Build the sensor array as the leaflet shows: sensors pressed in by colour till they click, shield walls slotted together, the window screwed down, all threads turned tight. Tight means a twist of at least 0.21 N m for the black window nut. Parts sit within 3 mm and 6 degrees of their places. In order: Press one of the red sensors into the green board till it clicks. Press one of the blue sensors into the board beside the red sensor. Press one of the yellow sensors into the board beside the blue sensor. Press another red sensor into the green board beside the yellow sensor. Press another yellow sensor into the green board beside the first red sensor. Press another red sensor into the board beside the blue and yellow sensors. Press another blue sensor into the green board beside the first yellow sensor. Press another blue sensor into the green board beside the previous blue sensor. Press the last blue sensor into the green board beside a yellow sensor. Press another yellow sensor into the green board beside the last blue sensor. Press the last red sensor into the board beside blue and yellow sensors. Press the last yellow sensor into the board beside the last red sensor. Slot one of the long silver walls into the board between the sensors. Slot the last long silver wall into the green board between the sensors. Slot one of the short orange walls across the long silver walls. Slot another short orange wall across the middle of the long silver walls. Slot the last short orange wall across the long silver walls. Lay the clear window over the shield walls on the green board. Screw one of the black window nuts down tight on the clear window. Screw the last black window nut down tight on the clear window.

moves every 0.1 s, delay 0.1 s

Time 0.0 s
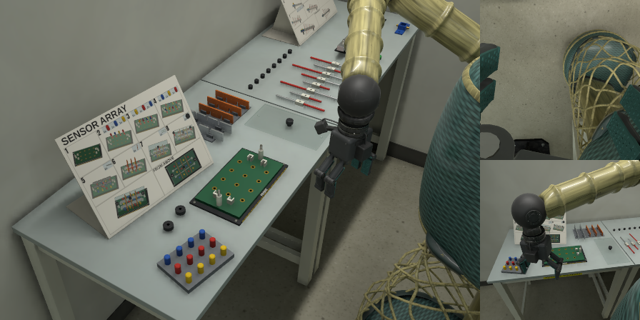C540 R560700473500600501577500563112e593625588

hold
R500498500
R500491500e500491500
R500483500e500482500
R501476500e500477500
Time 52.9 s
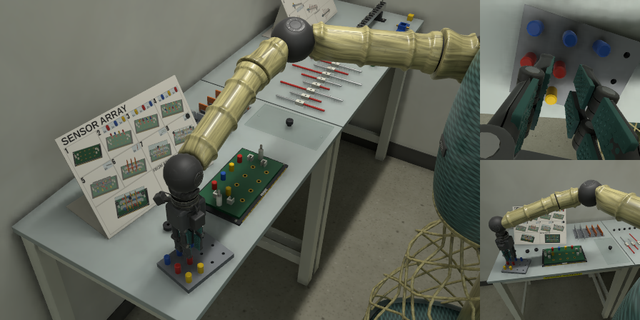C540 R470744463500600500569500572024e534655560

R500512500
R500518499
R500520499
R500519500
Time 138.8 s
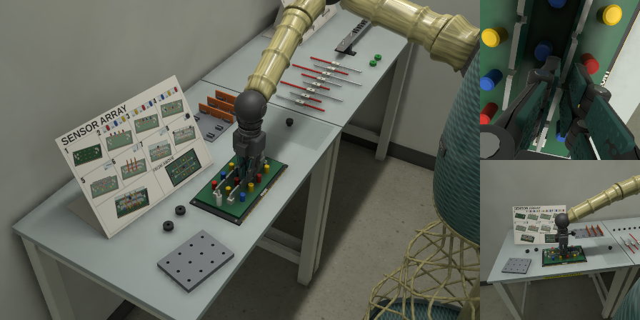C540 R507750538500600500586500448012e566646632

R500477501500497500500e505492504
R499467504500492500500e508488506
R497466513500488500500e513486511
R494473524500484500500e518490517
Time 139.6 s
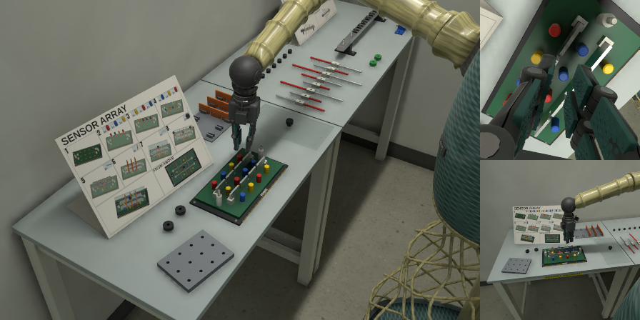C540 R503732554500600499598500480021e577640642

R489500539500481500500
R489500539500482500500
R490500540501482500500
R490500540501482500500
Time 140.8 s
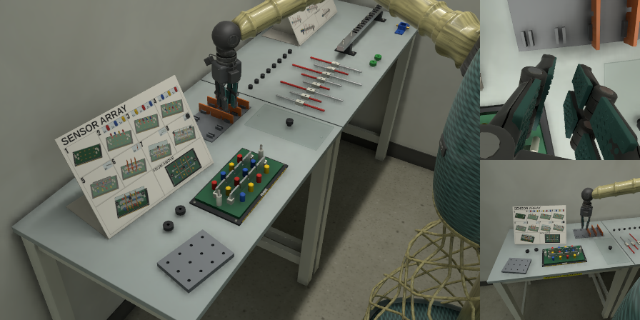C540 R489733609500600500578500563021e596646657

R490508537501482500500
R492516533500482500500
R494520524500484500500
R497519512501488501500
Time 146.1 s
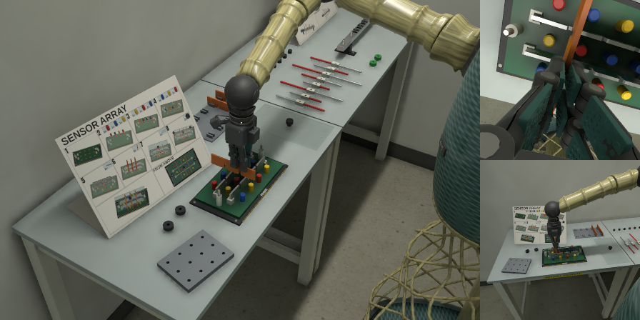C540 R501732527500600500552500586005e562641626

R500514500
R500518499
R500518499
R501514499
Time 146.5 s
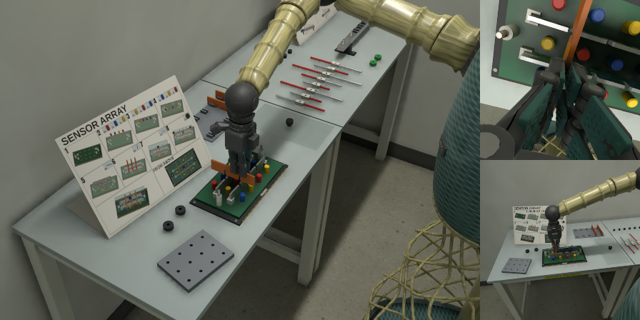C540 R501739527500600500552500586005e561644625

R501509500
R500506500
R500507500
R500509499
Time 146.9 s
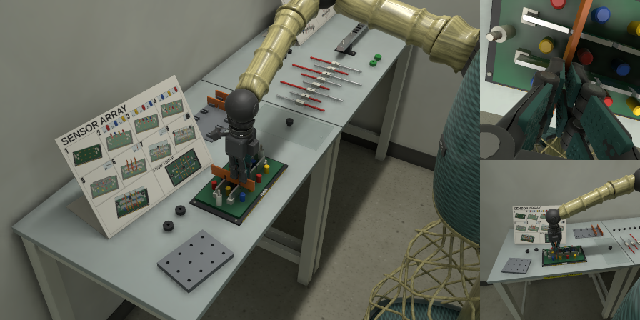C540 R501743527500600500552500586005e560646625

R500511500
R500512500e498510499
R500512500
R500510500
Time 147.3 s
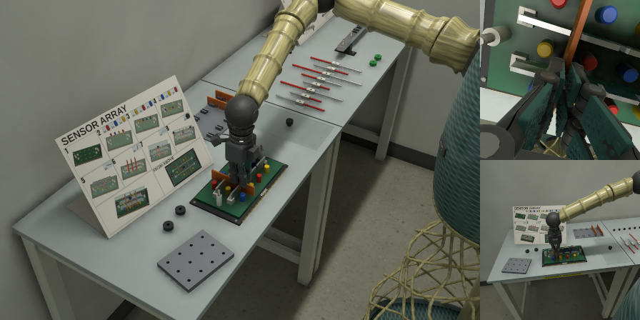C540 R501749527500600500552500586005e560650624

R500507500
hold
R501500500
hold
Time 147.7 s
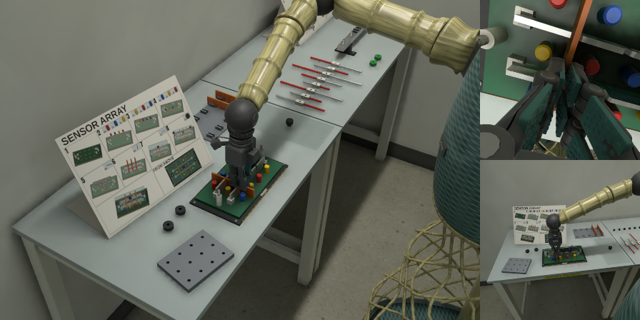C540 R501750527500600500552500586005e559651624

hold
R500500500500500500510
R500500499500500500506
hold
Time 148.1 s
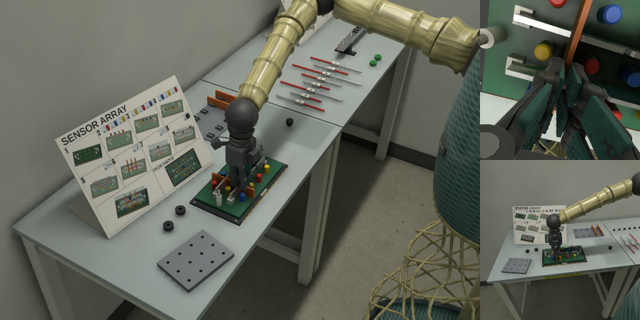C540 R501750527500600500552500586014e560651624

R500500500
R500499500
R500492500
R500482500
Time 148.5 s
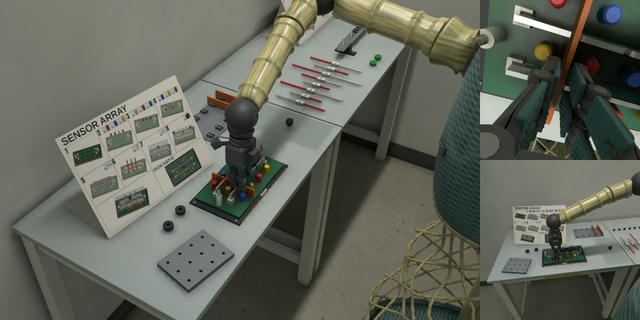C540 R501749527500600500552500586012e560650625

R500469505
R499461512500500500509
R498466528
R496479543e524494527
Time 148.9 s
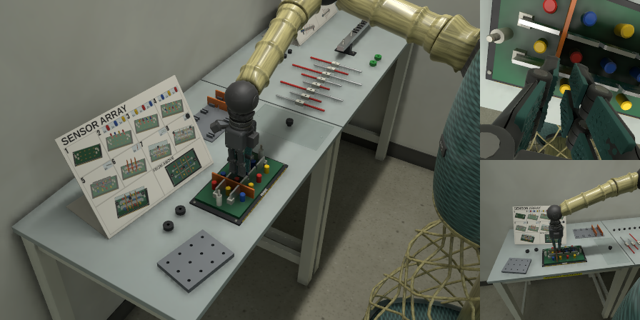C540 R501735533499600500552500586021e565642630

R495490552e528502532
R495497555
R496500555
R496500554501501500500
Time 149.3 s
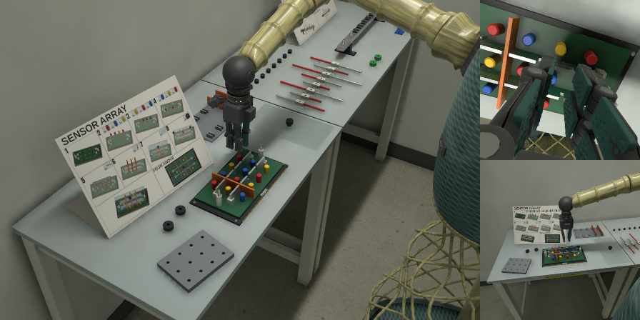C540 R499732557500600499552501586021e578643643

R495499554
R494499555
R495500555e525507520
R495500554
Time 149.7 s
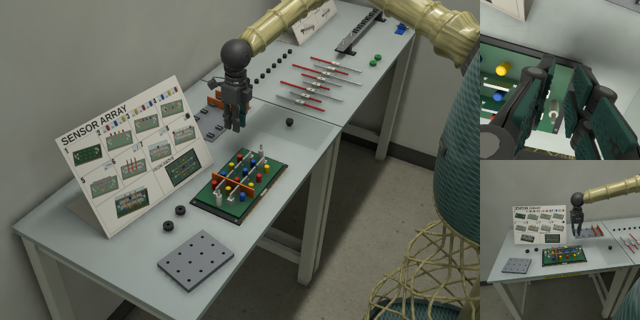C540 R497732581500600500553500585021e590645653

R495500554
R495499554501501500500
R496500554
R495500554
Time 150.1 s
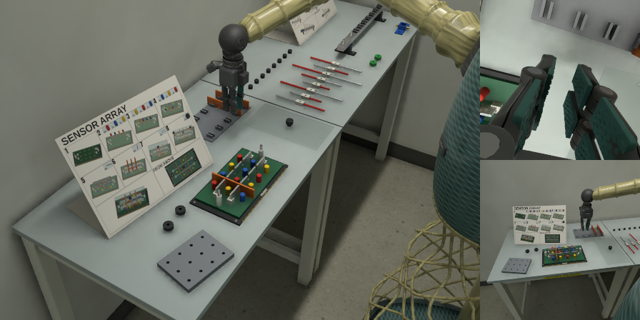C540 R495732605500600500553500585021e599646659

R495500554
R495502553e515507509
R496510548e511510507
R497519541e507512505
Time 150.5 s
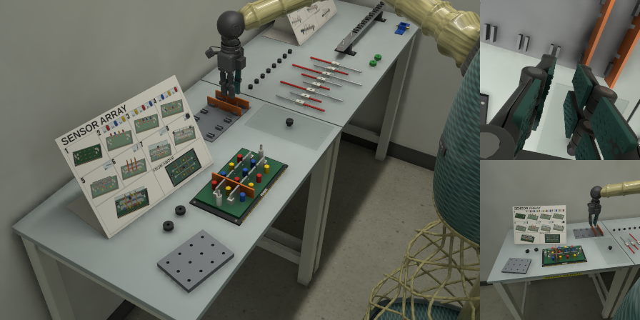C540 R493734628500600500553500585021e605649663

R497521525
R499519510500501500500
R500510501
hold
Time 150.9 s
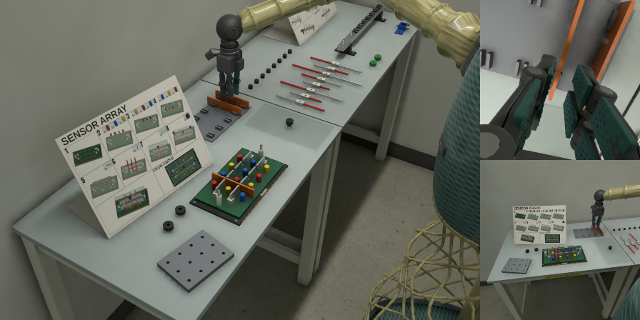C540 R492742635501600499554500584021e606652663

R500499498501500501500
hold
hold
R500505500
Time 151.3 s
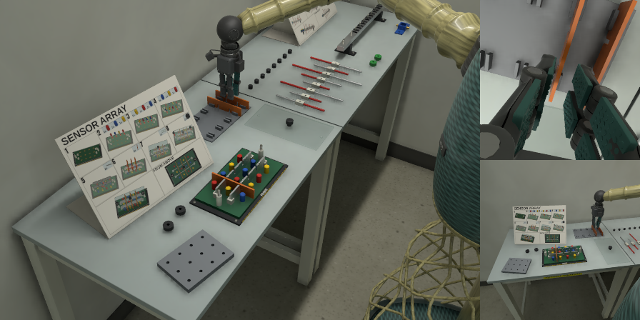C540 R492742635500600500554500584021e606653663

R500512499
R500519499
R500521499
R500519499
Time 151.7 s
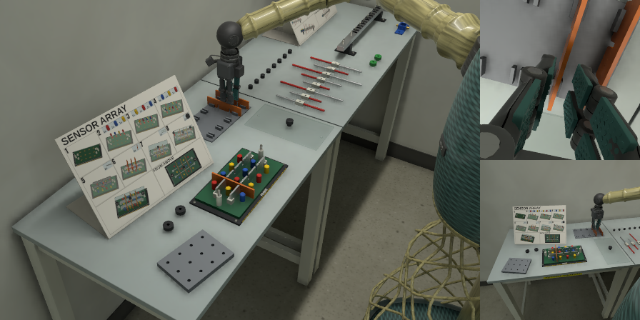C540 R492749635500600500554500584021e604655663

R500514499
R500507499
hold
hold
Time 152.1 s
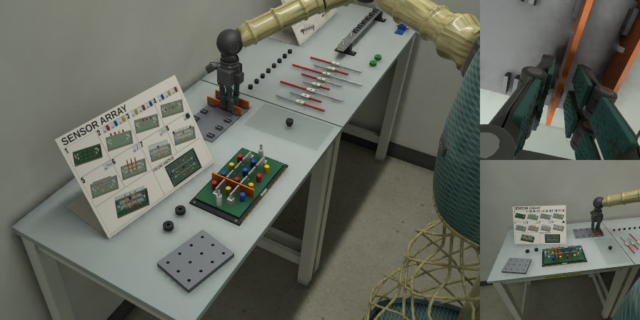C540 R492753635500600500554500584021e603656662

R500499500500500500479
hold
hold
hold
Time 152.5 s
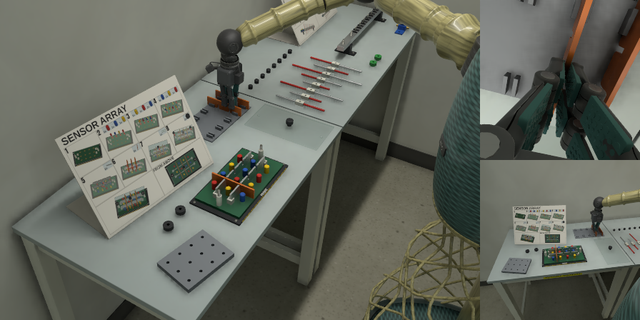C540 R492753635500600500554500584005e603657662

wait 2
R501491499
R501481499
R500466497
R501457491
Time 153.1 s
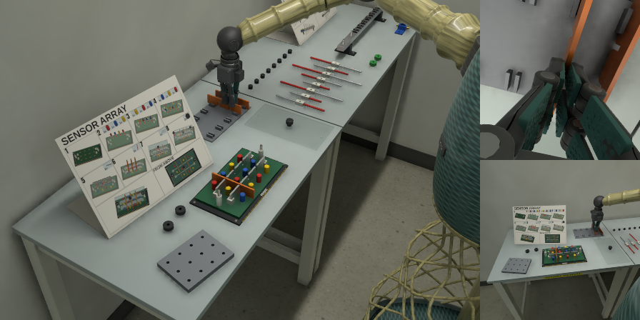C540 R492750635500600500554500584005e604655663

R504460477
R506471462500499499500
R507484451e494494496
R508493446
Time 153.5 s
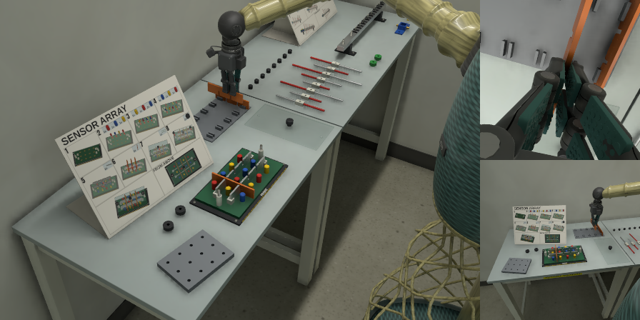C540 R494733623500600500553500585005e605648662

R509499445
R509499445
R509499445
R509499445
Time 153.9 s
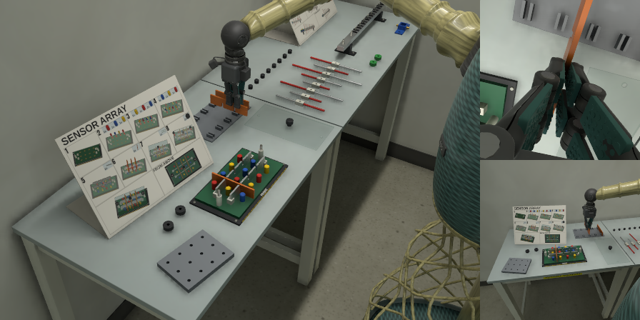C540 R497732603500600500553500585005e600646659

R509500445499499500500e480498487
R509500445e478499485
R509500445e477496483
R509499445e475495480
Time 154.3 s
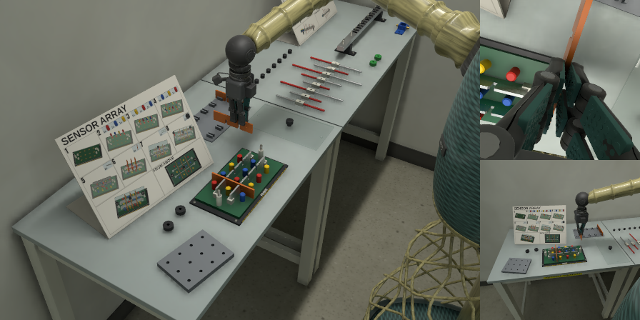C540 R502732576500600500552500585005e588644652

R509499445e474497479
R509499446e473498477
R509500447500499500500
R508499450
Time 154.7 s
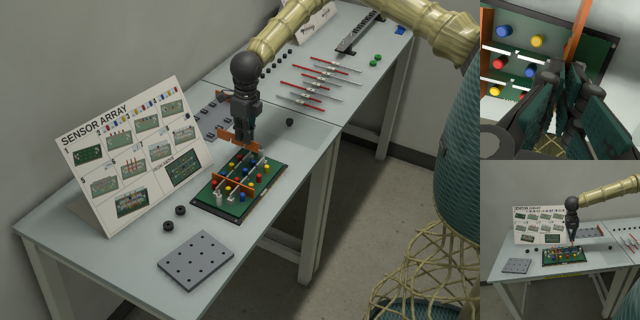C540 R505732552500600500552500585005e576642642

R506499462
R504499476
R502499489
hold
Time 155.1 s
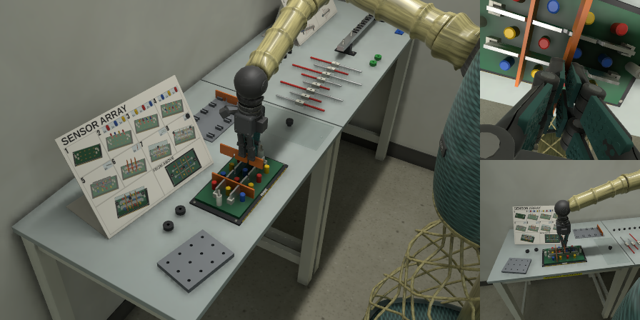C540 R507732538500600501552500586005e570641635

hold
hold
hold
R500507500
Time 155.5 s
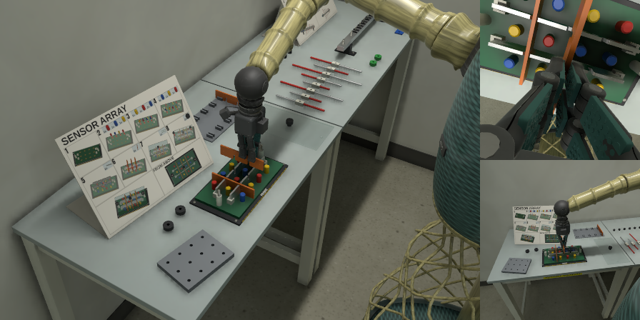C540 R507732538500600500552500586005e570641635

R500515499
R500519499
R499518499
R500514500
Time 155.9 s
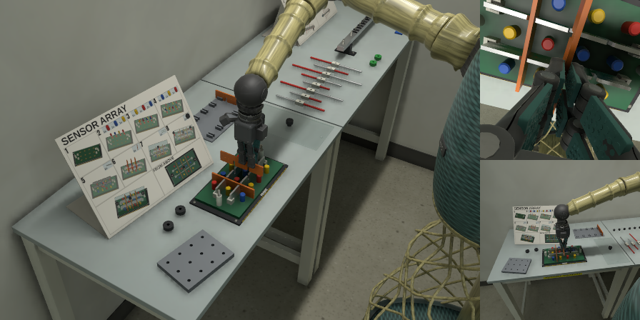C540 R507740537500600500552500586005e569644634

R501509500
R501507500e499507500
R500507500
R500509500
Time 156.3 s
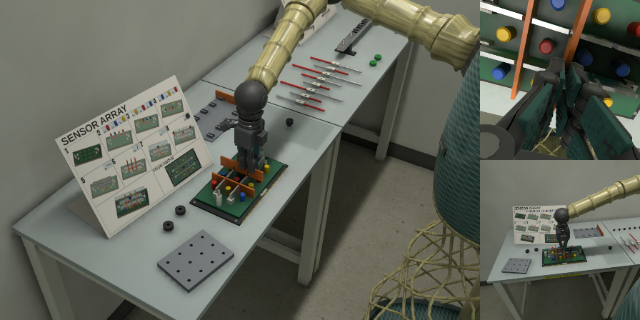C540 R507743538500600500552500586005e568647634

R500511499
R500512499
R500511500
R500510500
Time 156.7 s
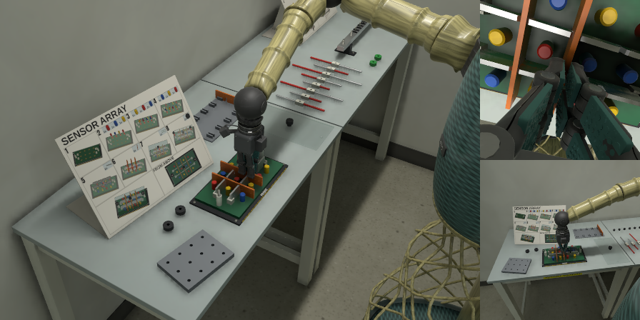C540 R507749538500600500552500586005e567649634

R500507500
hold
R500500499
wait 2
R500500500500500500510
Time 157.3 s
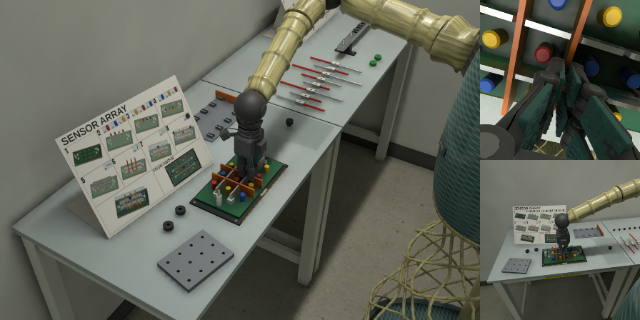C540 R507750538500600500552500586005e567650633

R500500500500500500506
hold
hold
R500498499
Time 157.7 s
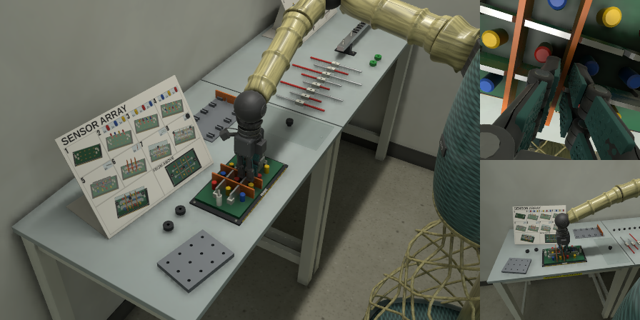C540 R507750538500600500552500586012e567650633

R500491499
R500481500
R500469505
R500462513500500500509e514485512
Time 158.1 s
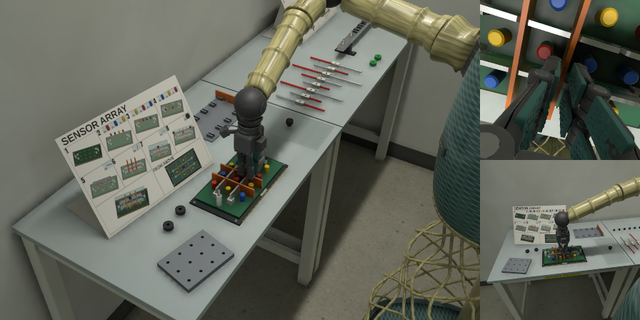C540 R507745538500600500552500586012e569646635

R498468529
R497479544
R496490552
R495497554
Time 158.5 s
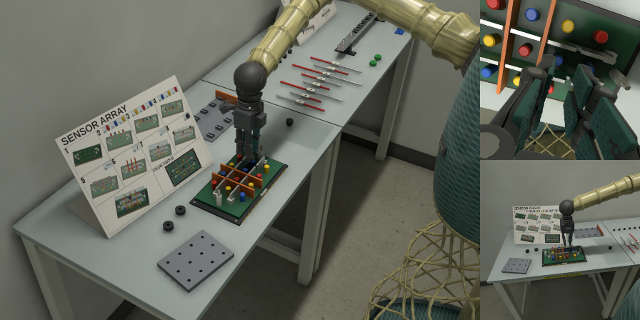C540 R506733552500600500552500586021e580642645

R495499555500501500500e530506525
R496500555e530508524
R496500555e528507521
R496500555
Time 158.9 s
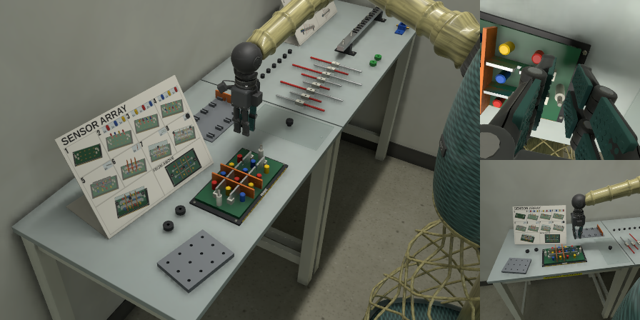C540 R504732573500600499552501585021e591644653

R496500554
R496500554
R495500554501501500500
R495500555
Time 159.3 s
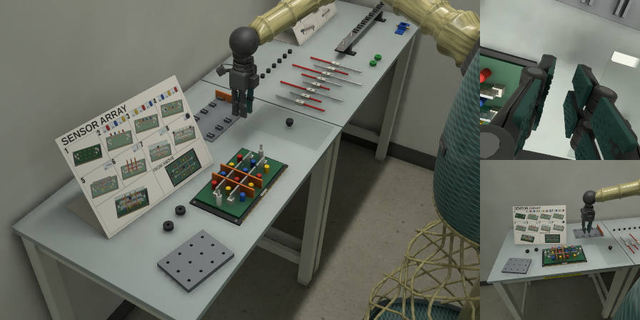C540 R503732598500600499552501585021e602646661

R496499555e519505510
R496499554e517507509
R496500554e516506508
R496502553e512505506
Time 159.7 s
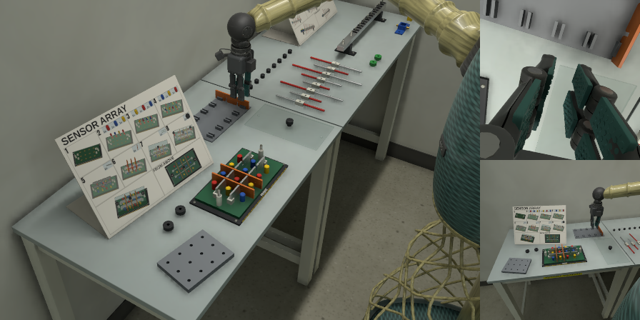C540 R501732625500600499553501585021e612649666

R496510549501501500500
R496518541
R498522525
R499519510
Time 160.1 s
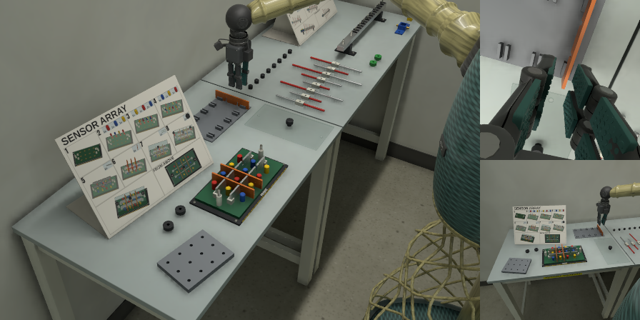C540 R499737643500600499554501584021e614651667

R500510501
R500502498
R500499498
hold
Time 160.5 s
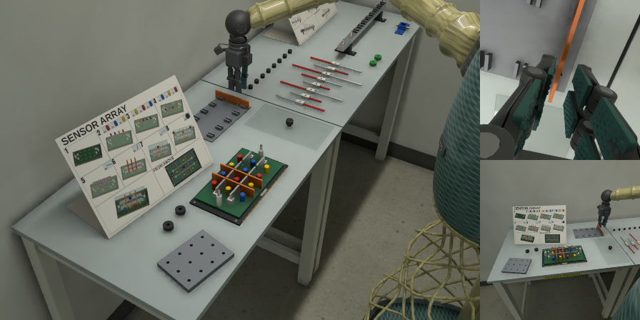C540 R499742646500600500554500584021e614653667

R500501499
R500505499
R501511499
R501517499
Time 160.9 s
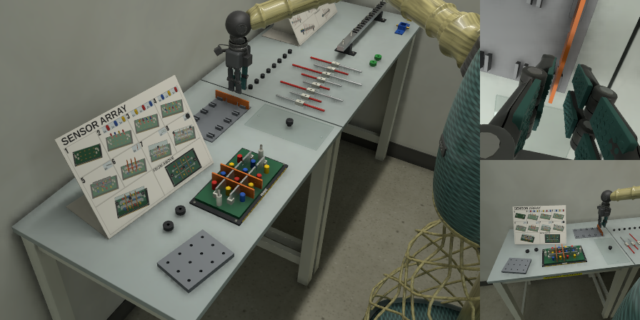C540 R499744646500600500554500584021e613654667

R501521499
R500519499
R500514499
R500507499
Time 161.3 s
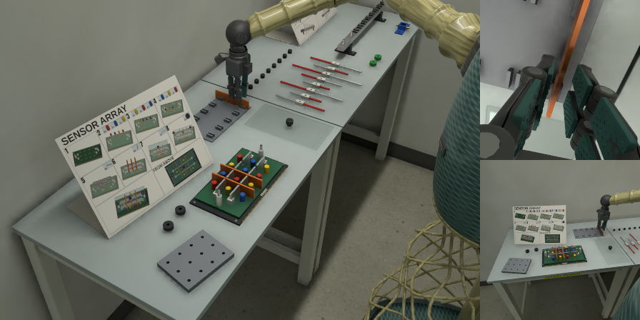C540 R499751646500600500554500584021e612656667

hold
hold
R500499499500500500479
hold
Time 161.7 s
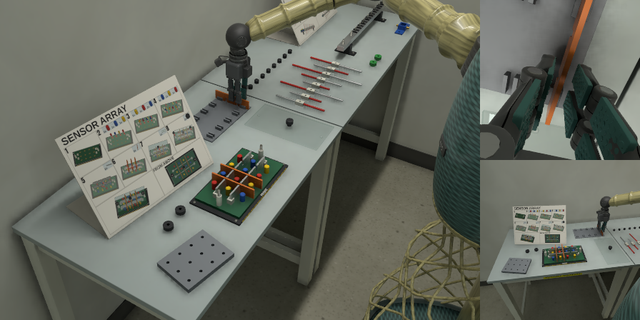C540 R499753646500600500554500584021e612656666

hold
R501499499
hold
hold
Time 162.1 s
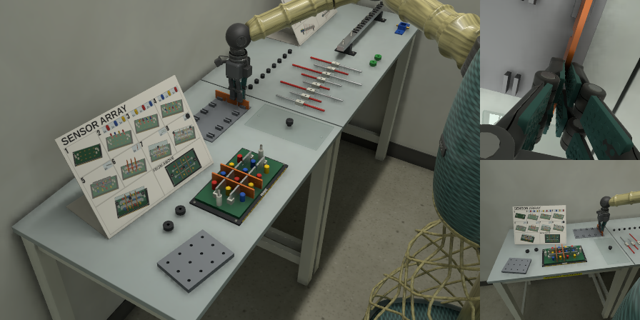C540 R499753646500600500554500584005e612656666

hold
R500491499
R500480499
R500466497
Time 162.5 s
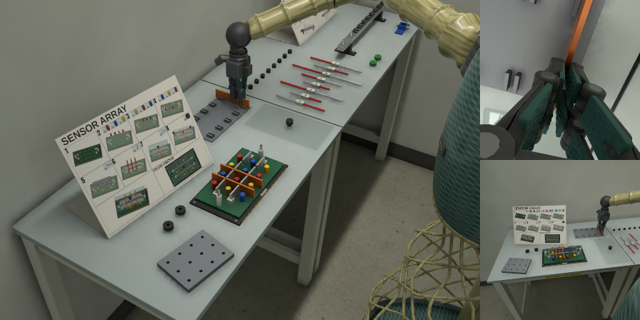C540 R499750646500600500554500584005e613655667

R501457492e506490502
R504461477
R506472462
R507484451
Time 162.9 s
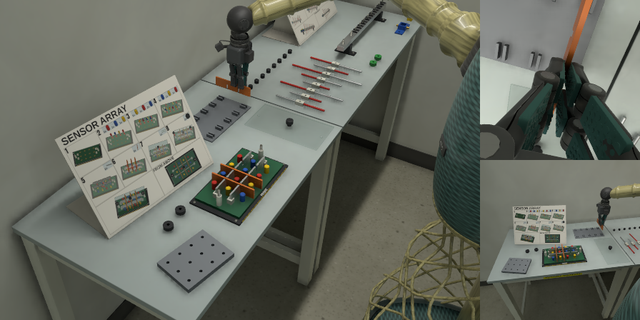C540 R501734637500600500554500584005e615650667

R507493445500499499500
R508499444
R508499445
R509499445e484498492
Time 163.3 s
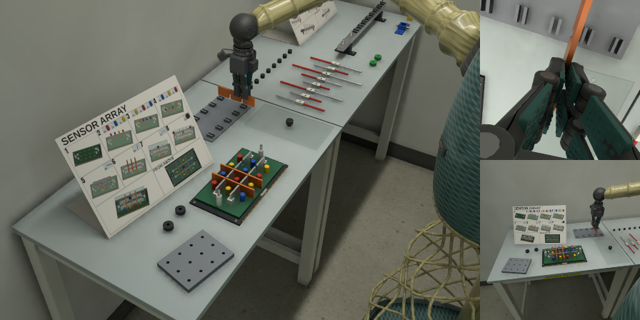C540 R504733616500600501553499585005e611648665

R509499444499499500500e484499492
R508500444
R508499445
R508499445
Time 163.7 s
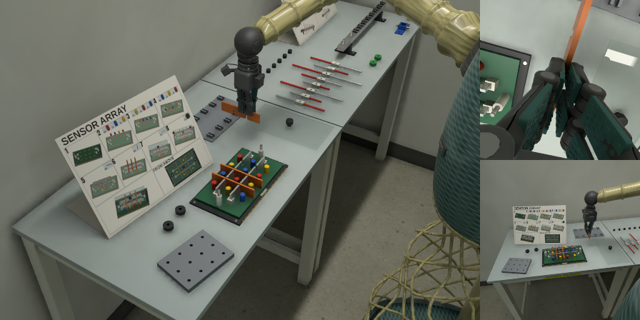C540 R508732590500600500552500585005e601645660

R508499445
R508500445e473497482
R508500445e473500482
R508499446e472497479
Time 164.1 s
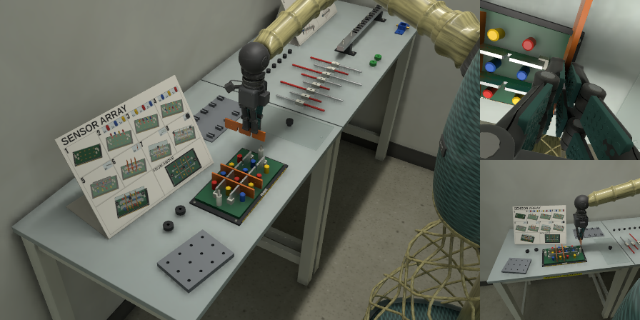C540 R511732569500600501552499585005e592644654

R508499450499499500500e474495479
R506500462e480497483
R504500475e487500489
R502500489e493500493
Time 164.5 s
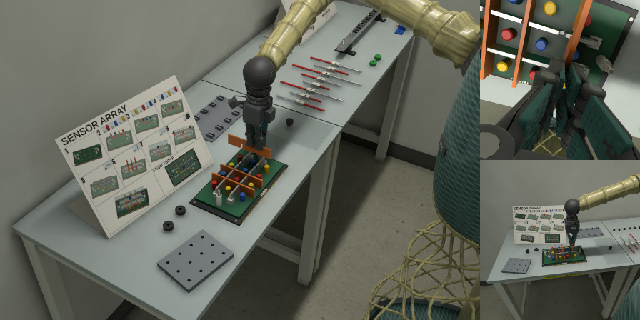C540 R513732549500600500552500586005e580642644

R501499497500500500500e498499498
hold
hold
R500507499
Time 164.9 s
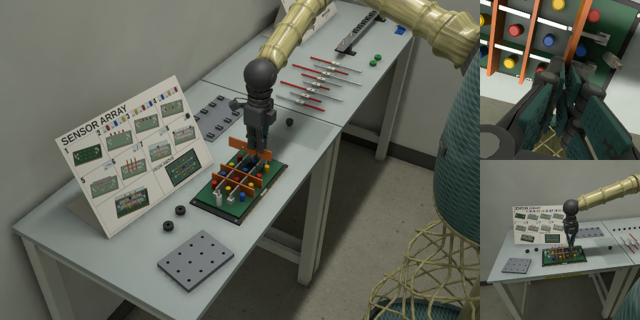C540 R514732548500600500552500586005e579642644

R500515499
R500519500
R500518500
R501514499
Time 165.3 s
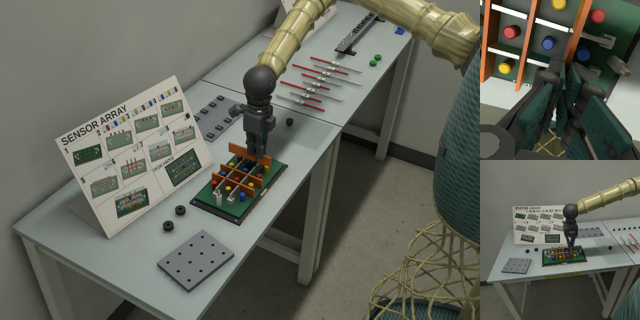C540 R513740548500600500552500586005e577645643

R501509499
R500506500
R500506500
R500509500
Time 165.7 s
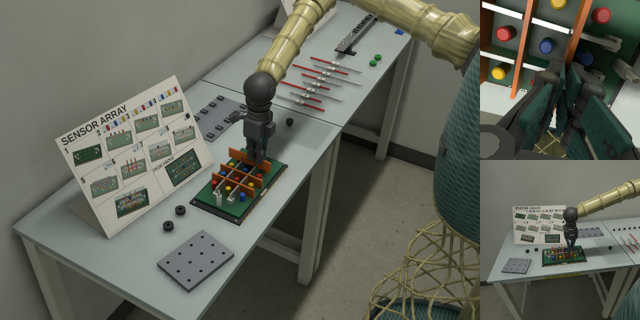C540 R514743548500600500552500586005e577646643

R500511499
R500512499
R501512500
R501510500
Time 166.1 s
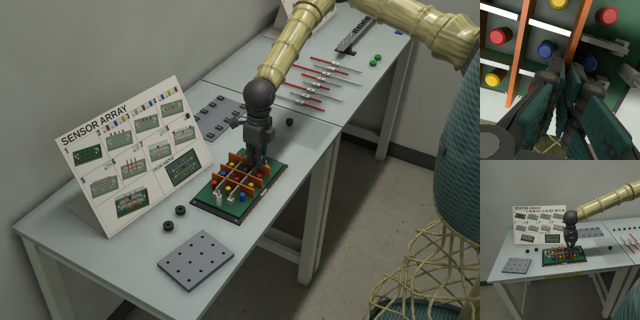C540 R514749548500600500552500586005e576649642

R500507500
hold
R500500499
hold
hold
